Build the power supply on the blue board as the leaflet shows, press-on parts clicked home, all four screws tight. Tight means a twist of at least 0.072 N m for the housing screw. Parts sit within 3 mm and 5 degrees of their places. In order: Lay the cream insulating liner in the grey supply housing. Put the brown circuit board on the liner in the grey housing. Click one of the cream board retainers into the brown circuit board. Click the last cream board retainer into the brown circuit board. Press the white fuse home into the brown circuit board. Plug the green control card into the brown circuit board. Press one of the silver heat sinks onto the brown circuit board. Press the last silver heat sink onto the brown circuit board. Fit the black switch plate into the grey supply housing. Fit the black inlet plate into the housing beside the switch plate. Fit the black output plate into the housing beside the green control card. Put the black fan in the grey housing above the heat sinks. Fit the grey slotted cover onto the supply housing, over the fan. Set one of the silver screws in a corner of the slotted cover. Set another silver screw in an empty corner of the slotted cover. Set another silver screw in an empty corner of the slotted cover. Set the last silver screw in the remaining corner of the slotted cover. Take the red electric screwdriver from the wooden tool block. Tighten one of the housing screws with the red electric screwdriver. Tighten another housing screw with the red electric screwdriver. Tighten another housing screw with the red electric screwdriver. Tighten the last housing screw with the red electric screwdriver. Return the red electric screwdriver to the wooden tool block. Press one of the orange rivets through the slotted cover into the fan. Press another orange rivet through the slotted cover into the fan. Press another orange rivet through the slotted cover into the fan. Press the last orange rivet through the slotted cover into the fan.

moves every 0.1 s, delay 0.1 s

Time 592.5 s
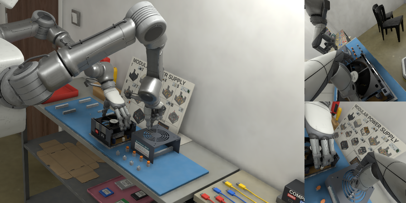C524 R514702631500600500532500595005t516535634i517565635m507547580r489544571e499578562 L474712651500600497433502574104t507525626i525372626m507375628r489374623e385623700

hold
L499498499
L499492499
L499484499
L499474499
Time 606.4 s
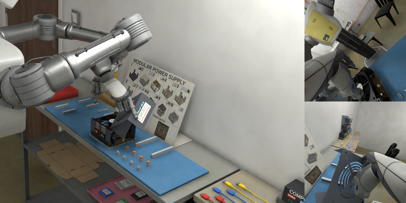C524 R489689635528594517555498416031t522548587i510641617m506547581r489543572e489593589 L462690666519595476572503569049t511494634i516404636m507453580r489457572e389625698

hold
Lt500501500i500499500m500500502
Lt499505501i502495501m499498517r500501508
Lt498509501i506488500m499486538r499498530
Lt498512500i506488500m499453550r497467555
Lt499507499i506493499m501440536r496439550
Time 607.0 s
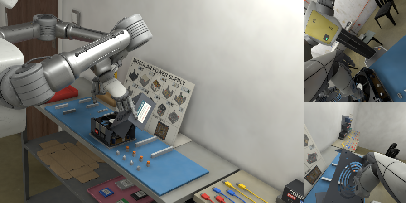C524 R489689635528595517555498416030t522548587i510641617m506547581r489543572e489593589 L462690666519595476572503569058t510499635i519397636m506451599r489459583e389625699

Lt499507498i503497499m501451515r499439527
Li502497499r502464505
Lm500491499r503485498
Lr502491499
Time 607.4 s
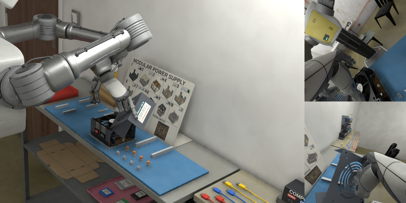C524 R489689635528595517555498416030t522548587i510641617m506547581r489543572e489593589 L462690666519595476572503569102t509509633i524389635m506391635r487395633e389625699

Lm500498500
Lt500497501i500503501m500502500r500500499
L499499503498496502500t501493501i500507501m500506500r500506500
L502496505495491506500t502490501i500510501m500509500r500509500
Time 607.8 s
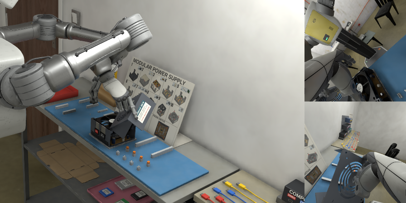C524 R489689635528595517555498416030t522548587i510641617m506547581r489543572e489593589 L462690666519595476572503569104t509510633i525388635m506388635r489388631e389625699

L504495506492487508500t502489500i500511500m500510500r500510500
L505496505491486509500t502490500i500510500m500510501r500511500
L505496506492486509500t502490500i500510500m500511500r500511500
L505495506492487509500t502490500i500511500m500511500r500511500
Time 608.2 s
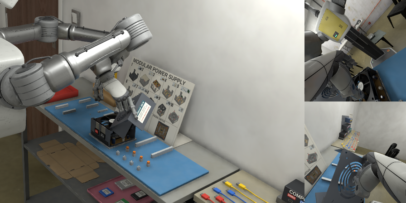C524 R489689635528595517555498416030t522548587i510641617m506547581r489543572e489593589 L464689668513595470559517579080t511497634i525402636m506399635r489400631e391627697

Ri514391509 L504495506492487508500t502489500i500511500m500511500r500511500e511504494
L504496506492486508500t502489500i500511500m500511500r500511500
L504495506492486509500t502490500i500510500m500511500r500511500
L504495506491486509500t501491500i500510500m500511500r500511500
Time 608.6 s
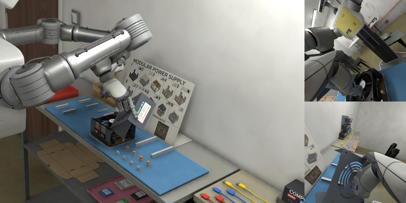C524 R489689635528595517555498416031t522548587i510642616m506547581r489543572e489594589 L467686669507592462539533586053t513484634i525415636m506413635r489414631e394629695

L505495505491486509500t501491500i500507500m500511500r500511500e507514495
L506495504492486509500t501491500i500506500m500505500r500505500e503518496
L506495503492487508500t500498500i500505500m500505500r500504500e504518496
L507495502492487508500t500497500e504516496
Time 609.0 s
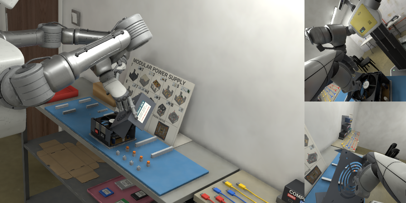C524 R489689635528595517555498416031t522548587i510641617m506547581r489543572e489594589 L470684670502588452515547587030t515473634i525426636m506426635r489427631e395634694

L508494501493488507500i500503499e504515495
L509494499493489507500t500501500i500501500e503516494
Ri515390509 L509493498493489507500t500499500e503513495
L510494497494489506500t500495499i500502499m500502499e503514496
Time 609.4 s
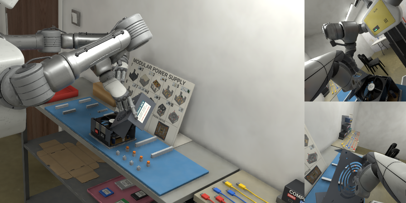C524 R489689635528595517555499416030t522548587i510641617m506547581r489543572e489593589 L474681669501583444494556583025t515471634i525430635m506429635r489429631e395640693

L511493496494490505500t500500501i500500499m500501500e504511496
L511493494495491505500t500500501i500499500m501500500e506512495
L512493493495492505500e507512493
L513492492495493504500t500499500e508509492
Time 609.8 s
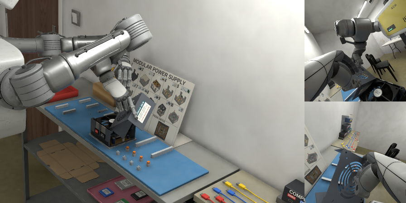C524 R489689635528595517555499416031t522548587i510642617m506547581r489543572e489594589 L480678667501579438477560576024t515470635i525430635m506430635r489429631e395645693

L514492491496494503500e510502493
L515491489497494503500m499500500
L516491487497494503500
L517491486497495502500
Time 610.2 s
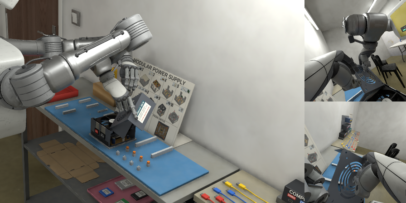C524 R489689635528595517555499416030t522548587i510641617m506547581r489543572e489594589 L487675662502575434466562570024t515469635i525429635m507429635r489429631e397647691

L519490485497495502500e516503488
L520489484497495502500e517503487
L520490484497495502500
L519490484497495502500
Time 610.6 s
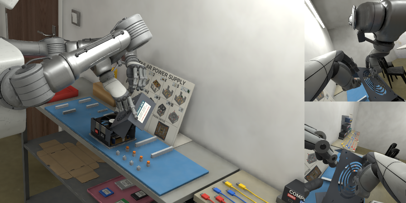C524 R489689635528595517555499416030t522548587i510641617m506547581r489543572e489594589 L495671655504573431459564565024t515469635i525429635m506429635r489429631e402647687

L519489484497495503500
L519489484497496503500
L513492489498497501500
L505497496
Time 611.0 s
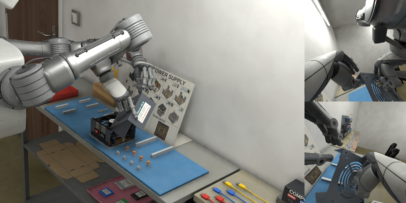C524 R489689635528595517555498416030t522548587i510641617m506547581r489543572e489594589 L504667647504570429452564560024t515469635i525429635m506429635r489429631e408646682

hold
R489512507
hold
L497499501
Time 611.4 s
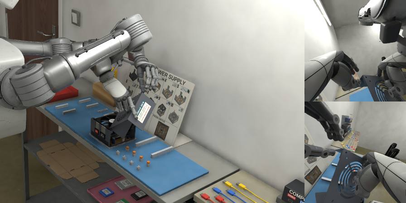C524 R489689635528595517555499416030t522548587i510641617m506547581r489543572e489594589 L506666645505570429451564559024t515469635i525429635m506429635r489429631e409646681

hold
Ri514391509 L498503499
L499507495500499500500
L500510493
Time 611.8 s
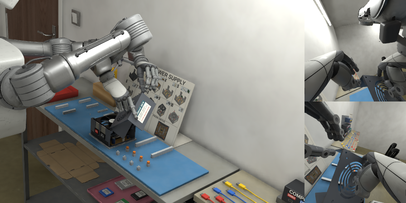C524 R489689635528595517555499416030t522548587i510641617m506547581r489543572e489594589 L506666645506570429451564559024t515469635i525429635m506429635r489429631e409646681

L501510492500500500500
L500509492
L499508493500500500500e505501495
L498508493
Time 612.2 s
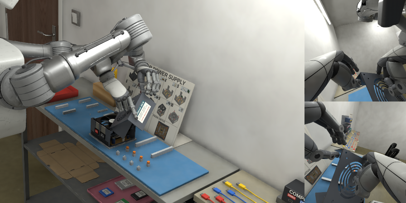C524 R489689635528595517555499416031t522548587i510641617m506547581r489543572e489594589 L508671641505570429450564559024t515469635i525429635m506429635r489429631e409649679

L498507494
L498508494
L498507494
L498505495
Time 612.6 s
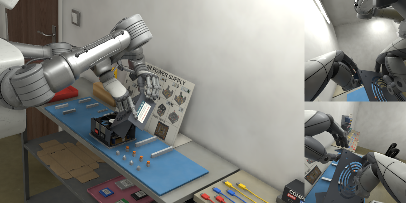C524 R489689635528595517555499416030t522548587i510641617m506547581r489543572e489594589 L508674638505570429450564559024t515469635i525429635m506429635r489429631e409650679

hold
hold
hold
hold
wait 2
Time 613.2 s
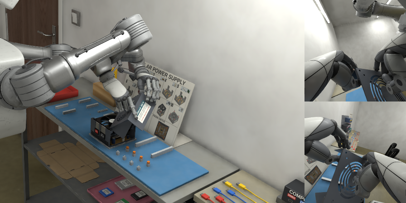C524 R489689635528595517555499416030t522548587i510641617m506547581r489543572e489594589 L508676636505570429450564559024t515469635i525429635m506429635r489429631e409652679

L497498501
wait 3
Lt501496500i500502500m500502500r500503500
L497499502500500500500t501494500i500505500m500505500r500505500
Lt501494500i500505500r500505500
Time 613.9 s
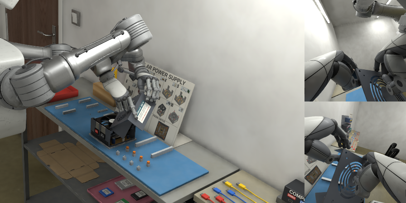C524 R489689635528595517555499416030t522548587i510641617m506547581r489543572e489594589 L508676636505570429450564559021t516467635i525430635m506430635r489430631e409652679

Lt501494500i500505500m500505500r500505500
Lt501495500i500505500m500505500r500505500
Lt501495500i500505500m500505500r499505500
Lt501495500i500505500m500505500r499505500
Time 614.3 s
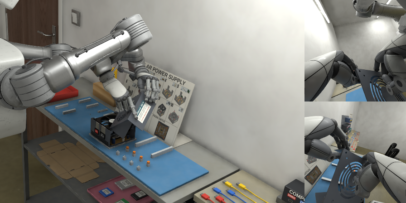C524 R489689635528595517555499416030t522548587i510641617m506547581r489543572e489594589 L508675636505570429450563559007t517460635i525437636m506437635r489437631e409651679

Lt501495500i500505500m500505500r500505500
Lt500500499i500506500m500505500r500505500
L498499501t501496498i500502499m500501499r500505500
Lt502483494i498507497m500503498r500504499
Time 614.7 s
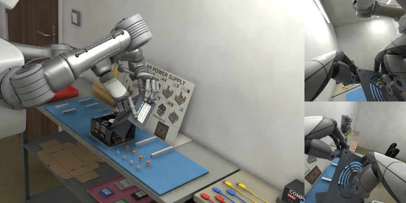C524 R489689635528595517555499416030t522548587i510641617m506547581r489543572e489594589 L508675636505570429450563559001t517459635i525442636m506442636r489442632e409651679

L497500501t504471488i497512494m500505496r500504498
Lt504466484i497515493m500508496r500505498
Ri505411518 Lt504467485r500506497
Ri497450521 Lt504468485
Ri498487509 Lt504468485r501506497
Ri500501499 Lt503468485
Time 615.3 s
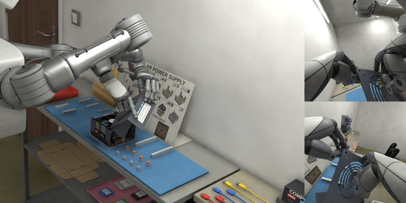C524 R489689635528595517555499416031t522548587i510642616m506547581r489543572e489594589 L508676636505570429450563559000t517456634i524443635m507442635r488443632e409652679

Lt503468485
Ri497501498 Lt503469485
Ri498499501 Lt503469485
Lt503469485
